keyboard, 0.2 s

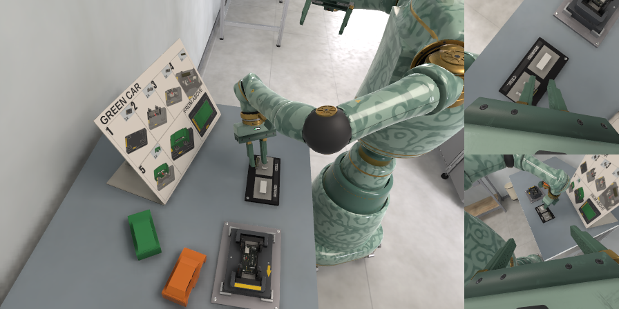R 298 412 904, -32 57 -76, -92 -1 39, 110. L 119 677 578, 18 88 -44, -96 6 -29, 26. Base. Camera 746, 5 75 66, 100 -6 0

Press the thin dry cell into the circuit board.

L> d6 f6 w30 k7 e11
